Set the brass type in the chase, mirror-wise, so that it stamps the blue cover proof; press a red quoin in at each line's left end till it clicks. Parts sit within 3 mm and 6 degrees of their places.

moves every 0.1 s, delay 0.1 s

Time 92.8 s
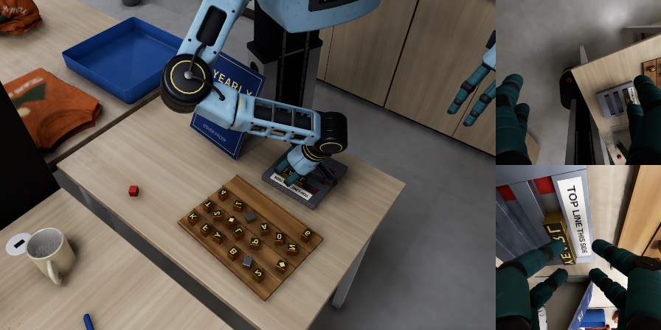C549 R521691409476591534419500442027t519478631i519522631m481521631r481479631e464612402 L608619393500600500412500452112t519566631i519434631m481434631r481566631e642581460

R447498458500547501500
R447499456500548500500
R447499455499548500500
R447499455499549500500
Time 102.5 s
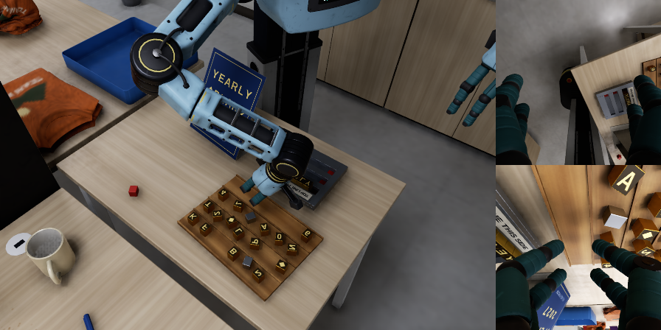C549 R499691394474590534421501439028t518478631i519522631m481522631r481478631e453605406 L608619393500600500412500452112t519566631i519434631m481434631r481566631e642581460

R452508474499509501500
R465510482499507500500
R480509491
hold
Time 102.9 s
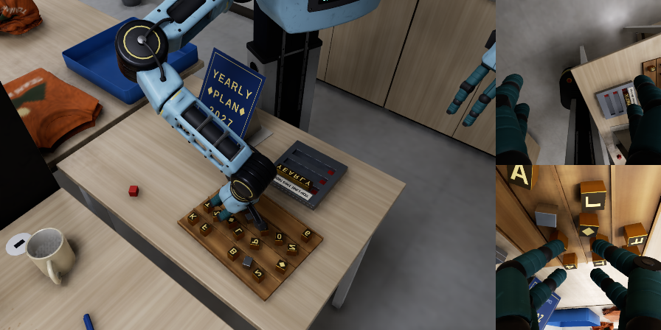C549 R486694387478590536416501446028t518478631i519522631m481522631r481478631e449602409 L608619393500600500412500452112t519566631i519434631m481434631r481566631e642581460

hold
hold
hold
R501506501500505501500
R501512500500510501500
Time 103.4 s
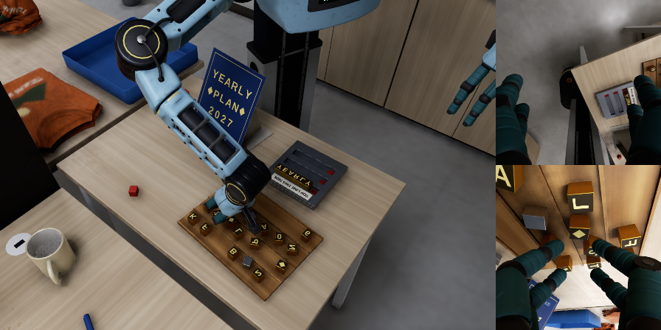C549 R485694387478591536415500447028t518478631i519522631m481522631r481478631e449602409 L608619393500600500412500452112t519566631i519434631m481434631r481566631e642581460

R500515500
R500513501500506500500t500506500i500495500m500496500r500504500
R500508502
Rt500506500i500495500m500496500r500504500
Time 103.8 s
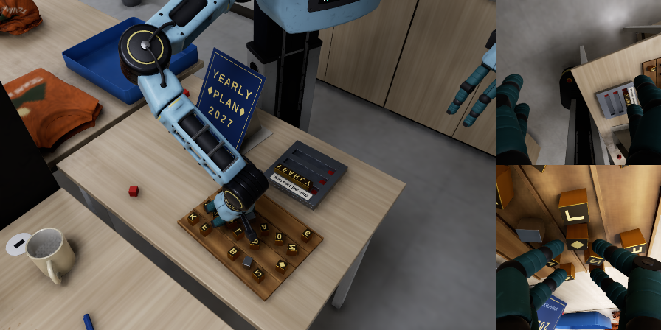C549 R485699386480590538411500454024t518480631i519520631m481520631r481479631e450605408 L608619393500600500412500452112t519566631i519434631m481434631r481566631e642581460

R500501501499500500500t500505500i500495500m500496500r500504500
R500500501t500501499i500499499m500496500r500504500
Rt500504498i500494498m500496499r500504499
Rt500510496i500486495m500489496r500511496
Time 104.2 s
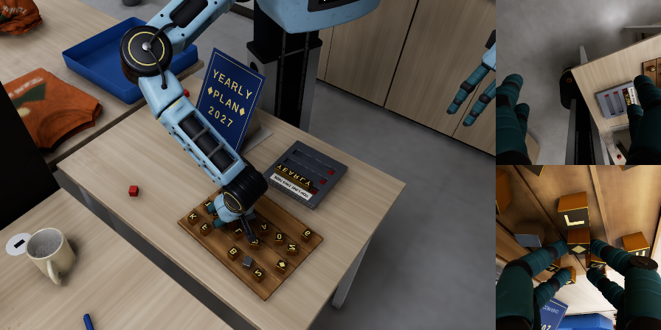C549 R485699387481591538411500455019t518483632i519518631m481516631r481484631e450605408 L608619393500600500412500452112t519566631i519434631m481434631r481566631e642581460

Rt500515494i500478491m500482492r500518492
R501498501t500516494i500477490m500482492r500518492
R501491501t500516494i500476490
R501484502t500515495i500478491m500491496r500509496
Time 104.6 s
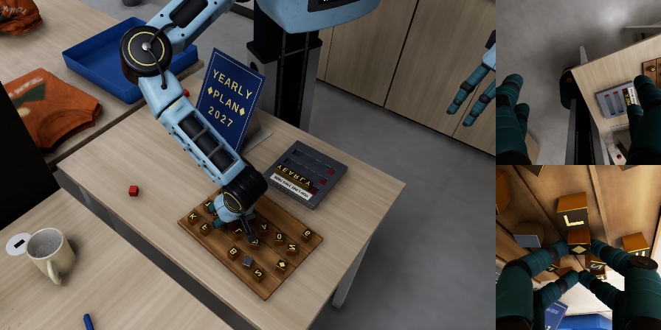C549 R485699387481591538411500455016t518485631i519517631m481506627r481494627e450604408 L608619393500600500412500452112t519566631i519434631m481434631r481566631e642581460

R505478508500498501500t500513495i500479491m500493496r500507496
R512477517499496501500t500512495i500480492m500494497r500506497
R526480532499492502500t500511496i500482493m500496498r500504498
R538486547498489504500t500510496i500483493m500497498r500503498
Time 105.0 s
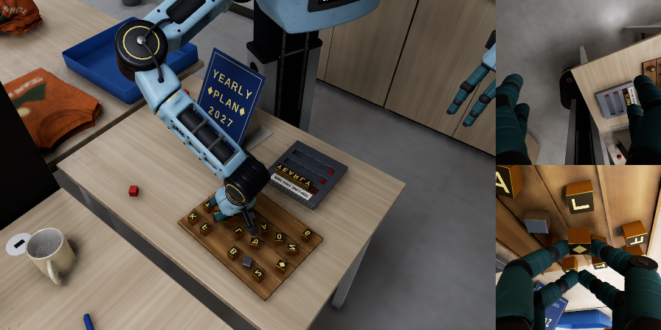C549 R488693389479591537412499452016t518485631i519518631m481506627r481494627e448602410 L608619393500600500412500452112t519566631i519434631m481434631r481566631e642581460

R547492559498486505500i500484494m500497499r500503499e515511490
R551496565497485505500t500509497m500498499r500502499
R552498567497484505500
R552498567497484504500
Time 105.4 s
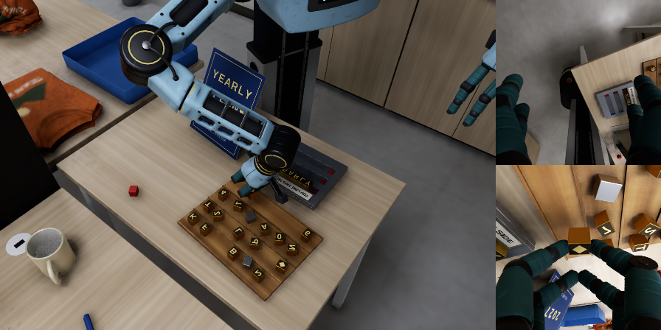C549 R502691408469590529421492439016t518485631i519518631m481507627r481493627e455607406 L608619393500600500412500452112t519566631i519434631m481434631r481566631e642581460

R551499566497485504500
R549500563497486503500
R540502552497488503500i500485494
R529503537498491502500
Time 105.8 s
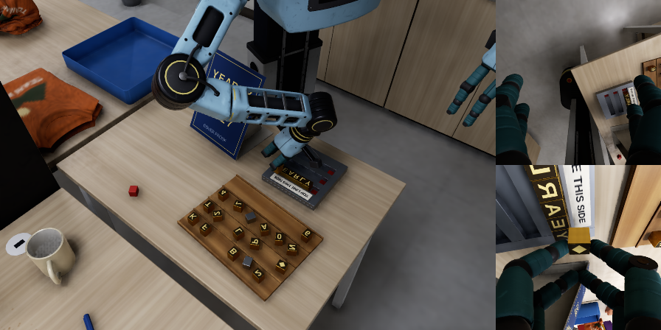C549 R518691428460589520433486427017t518485631i519518631m481507627r481493627e471620402 L608619393500600500412500452112t519566631i519434631m481434631r481566631e642581460

R516502521
hold
hold
R500500502500500499500
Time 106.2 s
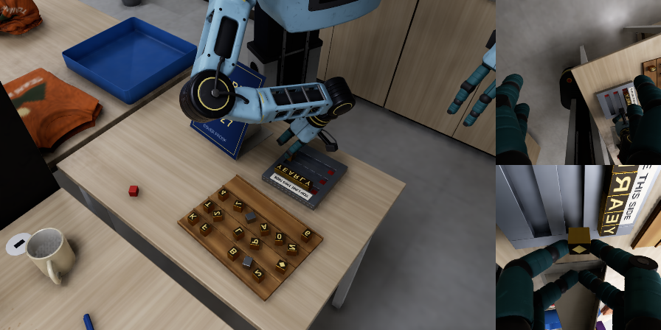C549 R524691435457589516438484423017t518485631i519518631m481507627r481493627e477623402 L608619393500600500412500452112t519566631i519434631m481434631r481566631e642581460

hold
hold
hold
hold
hold
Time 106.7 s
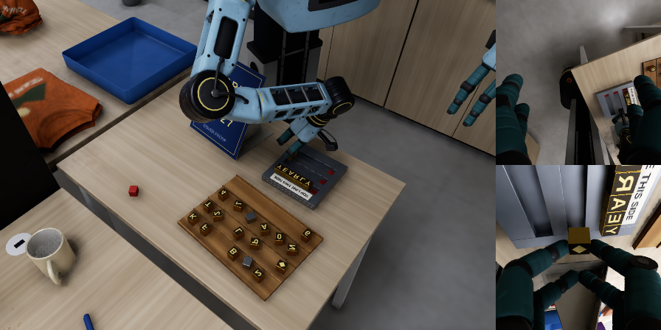C549 R524692435458589516438485423017t518485631i519518631m481507627r481493627e477623402 L608619393500600500412500452112t519566631i519434631m481434631r481566631e642581460

R499500500
hold
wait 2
R499505502
R498510503499500500500
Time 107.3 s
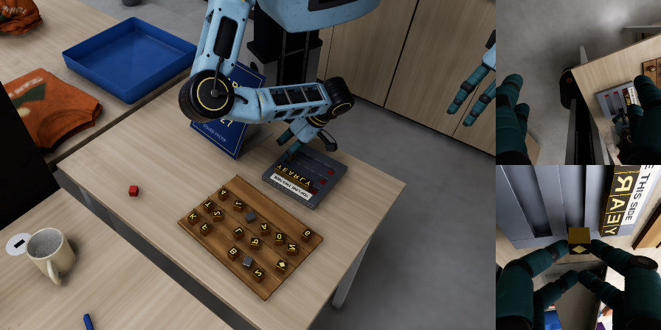C549 R524692435458589516438485423017t518485631i519518631m481507627r481493627e477623403 L608619393500600500412500452112t519566631i519434631m481434631r481566631e642581460

R498513503
R499511502
R500507503501500499500
R501504503502500498500
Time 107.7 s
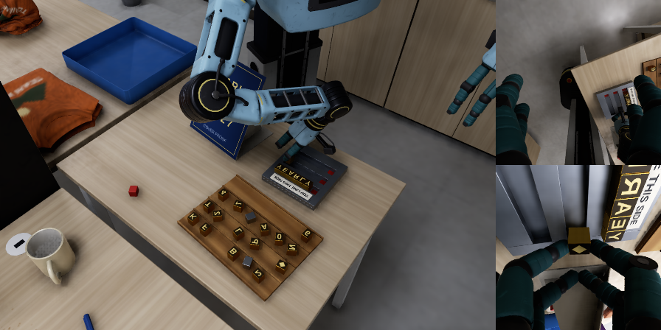C549 R523696436458589516438484423017t518485631i519518631m481507627r481493627e477625403 L608619393500600500412500452112t519566631i519434631m481434631r481566631e642581460

R500502501505500496500
R498502499507500493500
R496504498509500492500
R496506498508500493500
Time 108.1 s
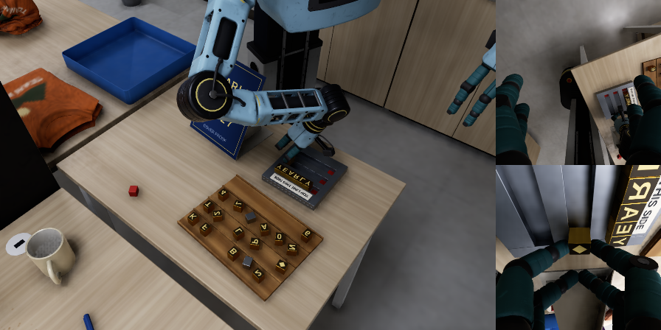C549 R523697436462590521437492423017t518485631i519518631m481507627r481493627e473623404 L608619393500600500412500452112t519566631i519434631m481434631r481566631e642581460

R496505499
R497502501
R498501501501500499500
hold
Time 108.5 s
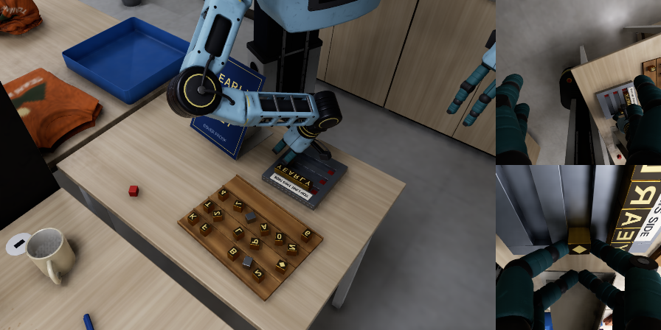C549 R522698435467591526437499422016t518485631i519518631m481507627r481493627e471622404 L608619393500600500412500452112t519566631i519434631m481434631r481566631e642581460

hold
hold
R500499501500500500500
hold
hold
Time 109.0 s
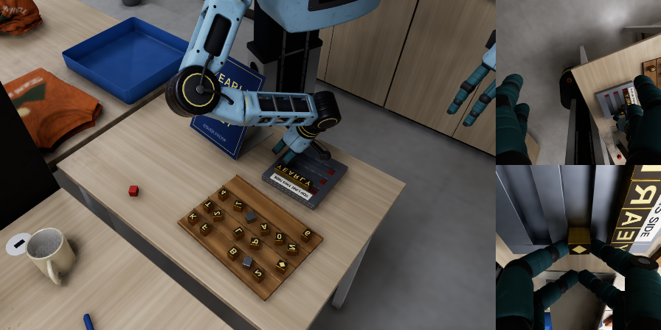C549 R522698435468591527437500422016t518485631i519518631m481507627r481493627e470622404 L608619393500600500412500452112t519566631i519434631m481434631r481566631e642581460

hold
R500500501t500507497i500487495m500498499r500502499
Rt500503499i500494498m500499500r500501500
R499501501t500499500i500501500m500501500r500499500
R499501501500500501500t500498500i500503500m500503500r500497500
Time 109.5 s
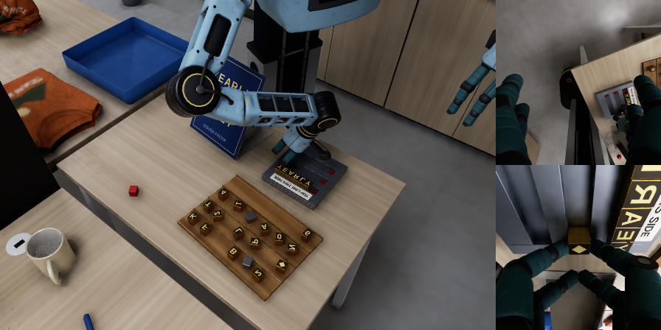C549 R522698435467591527437500422017t518484631i519518631m481507628r481493628e470622404 L608619393500600500412500452112t519566631i519434631m481434631r481566631e642581460

Rt500496500i500505500m500505500r500495500
Rt500494500i500507500m500509502r500491502
Rt500494500i500507500m500510503r500490503
Rt500494500i500507500m500509503r500491503
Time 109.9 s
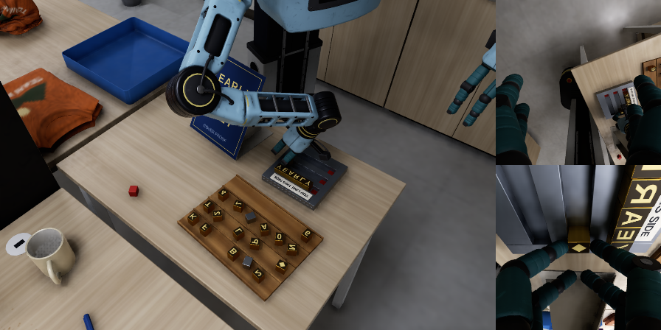C549 R522698435467590527437500422024t518480631i519521630m481513628r481487628e471622404 L608619393500600500412500452112t519566631i519434631m481434631r481566631e642581460

Ri500507501m500507502r500493502
Rt500497500i500507501
Ri500508502
Rm500502500
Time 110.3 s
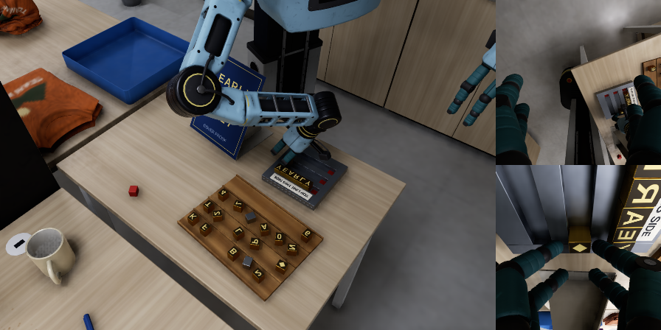C549 R522698436467590527437500422030t518476631i519522630m481521631r481479631e471622404 L608619393500600500412500452112t519566631i519434631m481434631r481566631e642581460

R499500500r500499500
R499498500t500501500i500509501
R499495500t500502500
R499490500i500509501
R499485500
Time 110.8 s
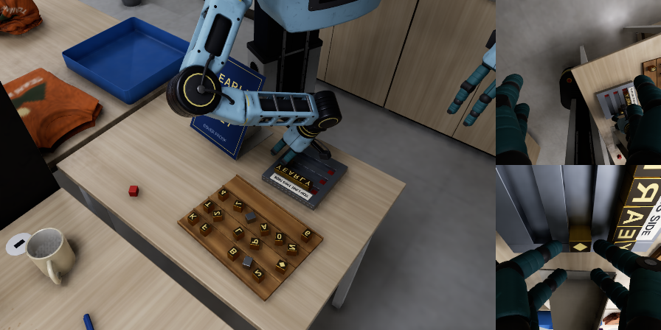C549 R522697436467590527437500422032t518477631i519525631m481522631r481478631e470622404 L608619393500600500412500452112t519566631i519434631m481434631r481566631e642581460

R497483495500496500500i500507501
R494485489500490500500i500505501
R489488474500477500500i500495500
R484491458500464500500i500491499
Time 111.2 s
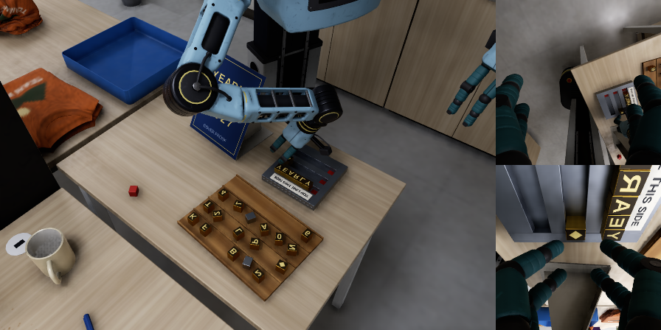C549 R521692433466591524442500418038t518477631i519531632m481522631r481478631e469619403 L608619393500600500412500452112t519566631i519434631m481434631r481566631e642581460

R480495446500454500500
R477497440500449501500
R477499436499447501500
R477499435499446501500i500499500
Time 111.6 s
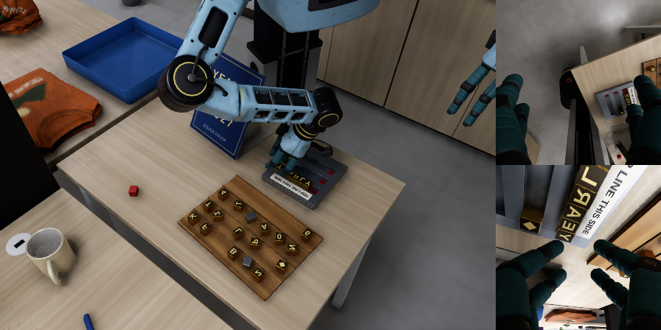C549 R514691415458591505489501401029t518477631i519523631m481522631r481478631e466612400 L608619393500600500412500452112t519566631i519434631m481434631r481566631e642581460

R478499435499445500500
R478498435499445500500
R479498436499445500500
R480499436499445501500
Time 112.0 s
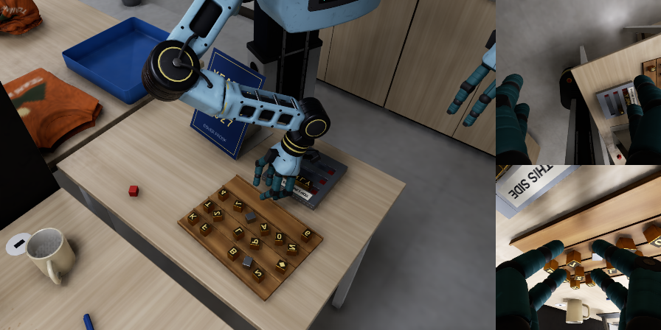C549 R507691393463591481548501412029t518477631i519522631m481522631r481478631e458604402 L608619393500600500412500452112t519566631i519434631m481434631r481566631e642581460

R480500437499445501500
R482502439499447500500
R485506451499456500500
R489510464498467500500
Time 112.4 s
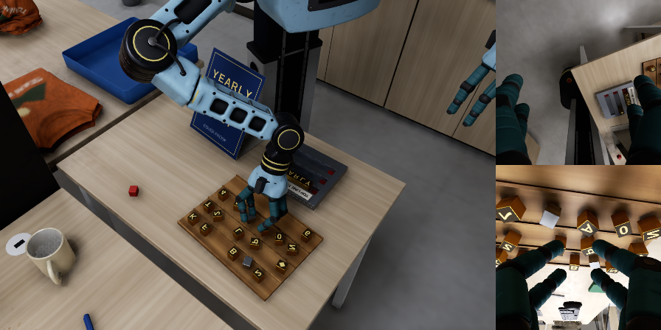C549 R501691372480591464589501454029t518477631i519522631m481522631r481478631e450598407 L608619393500600500412500452112t519566631i519434631m481434631r481566631e642581460

R493509480499480500500
R496505490499490499500
hold
R500500500
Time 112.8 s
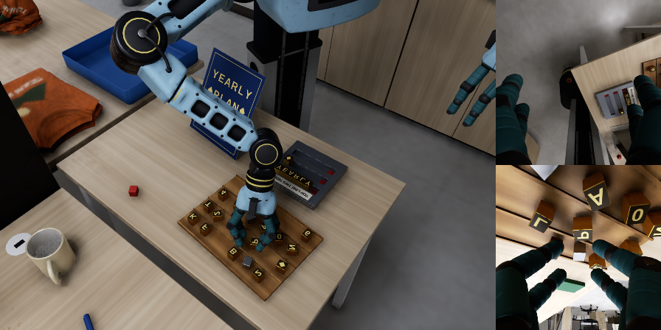C549 R499694365489591459597501476029t518477631i519522631m481522631r481478631e448597408 L608619393500600500412500452112t519566631i519434631m481434631r481566631e642581460

hold
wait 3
R501499502
hold
hold
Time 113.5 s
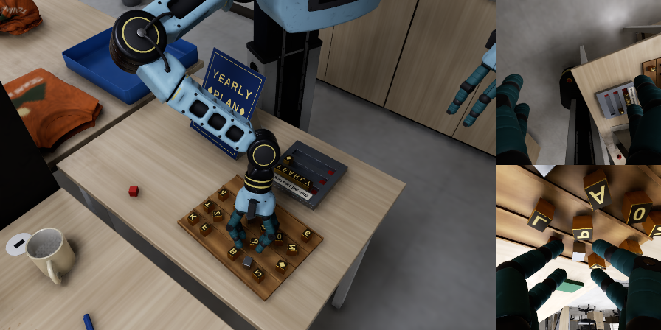C549 R499694365490591459597500476029t518477631i519522631m481522631r481478631e448597409 L608619393500600500412500452112t519566631i519434631m481434631r481566631e642581460

R501499501
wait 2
R503505501500497500500
R505512501500494500500
R505515501500494500500
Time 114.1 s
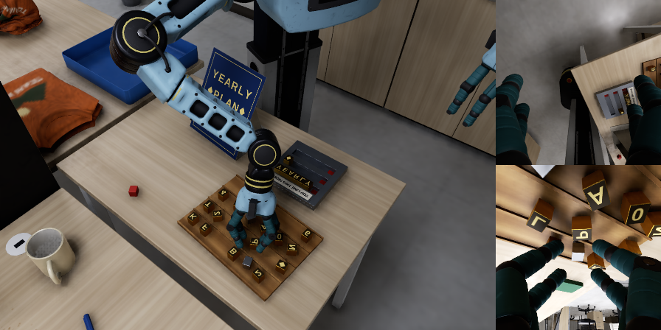C549 R500695364490591459598500478029t518477631i519522631m481522631r481478631e449598408 L608619393500600500412500452112t519566631i519434631m481434631r481566631e642581460

R503513501t500504500i500496500m500496500r500504500
R502508501
Ri500496500m500496500r500504500
Rt500504500i500496500m500496500r500504500
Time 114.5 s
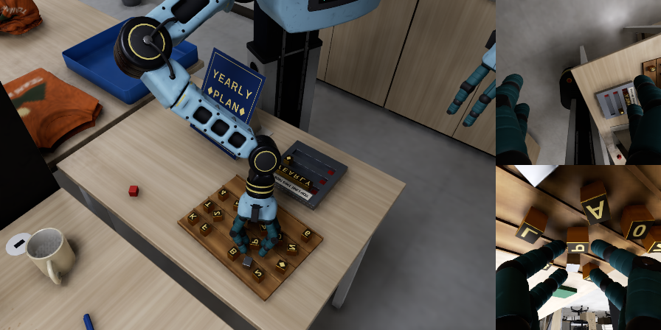C549 R501699364492591459598500482023t518481631i519519631m481519631r481481631e450600407 L608619393500600500412500452112t519566631i519434631m481434631r481566631e642581460

Rt500504500i500496500m500496500r500504500
Rt500499500i500496500m500496500r500504500
Rt500502499i500495499m500496499r500504499
Rt500508497i500487495m500489495r500511495
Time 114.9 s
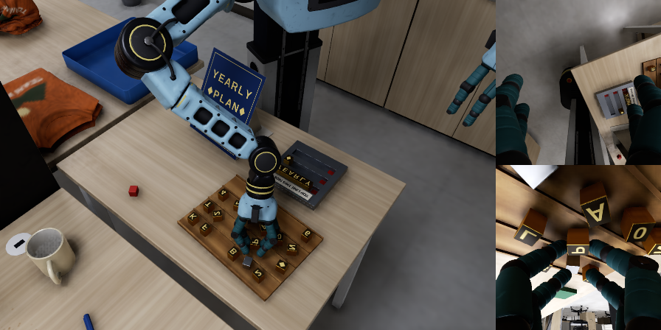C549 R501699364492591459598500482020t518481631i519517631m481515631r481485631e450600407 L608619393500600500412500452112t519566631i519434631m481434631r481566631e642581460

Rt500515494i500480491m500482491r500518491
Ri500479490m500483491r500517491
R500498501t500515494i500478490m500488494r500513494
R500491501t500514495r500511495
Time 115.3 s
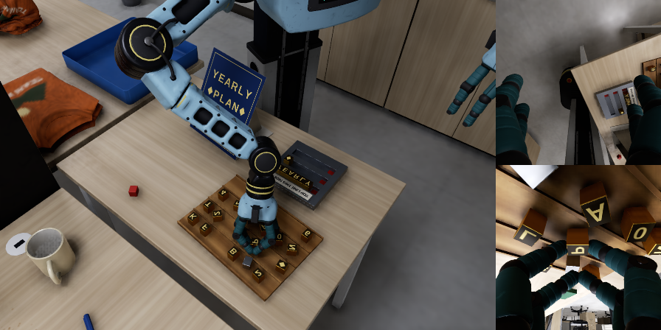C549 R501699364492591459598500482016t518483630i519516631m481506626r481494626e450600407 L608619393500600500412500452112t519566631i519434631m481434631r481566631e642581460

R500484502500501500500
R502478507500506500500m500489495
R505477515499513499500
R511481529499526499500
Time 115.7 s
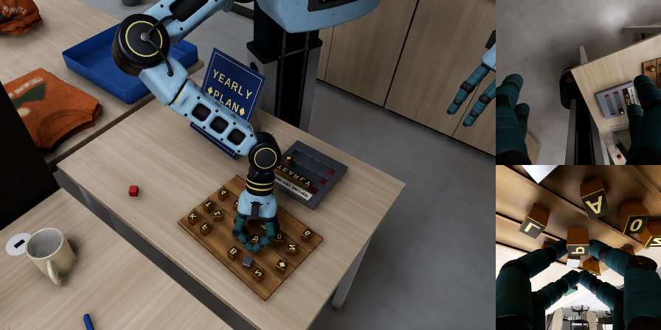C549 R501695365491591459598500479016t518484630i519516631m481506627r481495627e448598408 L608619393500600500412500452112t519566631i519434631m481434631r481566631e642581460

R516486543499538498500e516506487
R520491554498548497500
R522495559497553497500
R523498563497556498500
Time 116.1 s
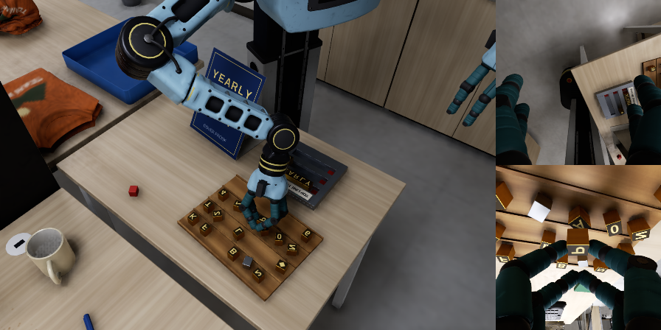C549 R506690379478591464580496441016t518484630i519516631m481506627r481495627e455601404 L608619393500600500412500452112t519566631i519434631m481434631r481566631e642581460

R524499564497557498500
R524500565496557499500
R525500566496556500500
R527500566496556500500
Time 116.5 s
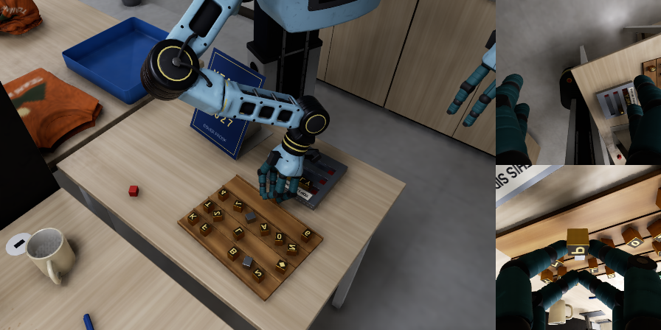C549 R513690399462590480529491405016t518484630i519516631m481506627r481495627e466611400 L608619393500600500412500452112t519566631i519434631m481434631r481566631e642581460

R528500566496556501500
R529500564496556501500
R528501560497553502500
R523503549498543501500
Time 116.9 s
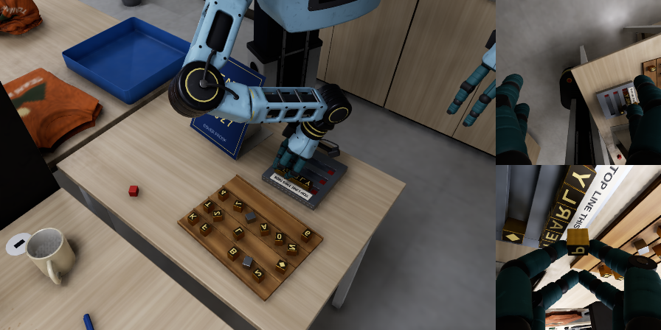C549 R522690421456590502468486406016t518484630i519516631m481506627r481495627e476621402 L608619393500600500412500452112t519566631i519434631m481434631r481566631e642581460

R517504535499531501500
R510503521499518501500
hold
R501500504500503500500
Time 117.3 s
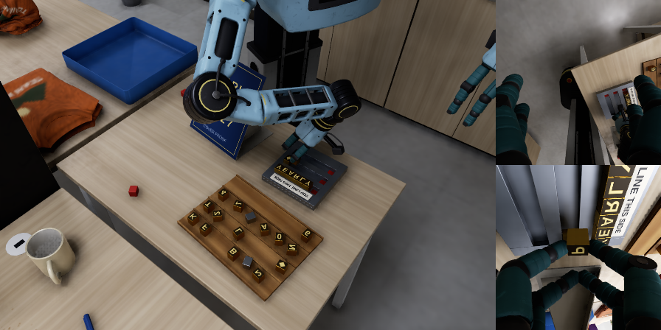C549 R527692432457589515439484422016t518484630i519516631m481506627r481495627e479626404 L608619393500600500412500452112t519566631i519434631m481434631r481566631e642581460

hold
hold
hold
hold
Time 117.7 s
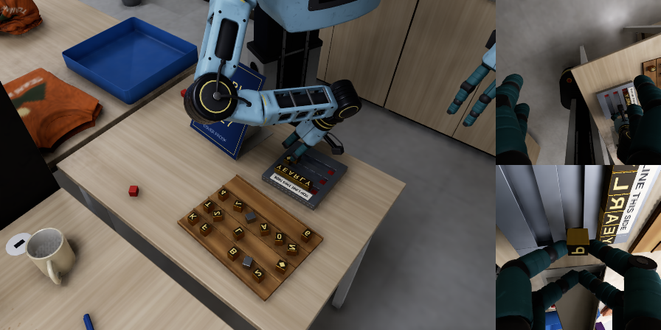C549 R527692432458589516438484423016t518484630i519516631m481506627r481495627e479626404 L608619393500600500412500452112t519566631i519434631m481434631r481566631e642581460

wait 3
R498506502
R498511502
R498513503
R499511502
R500507502500500499500
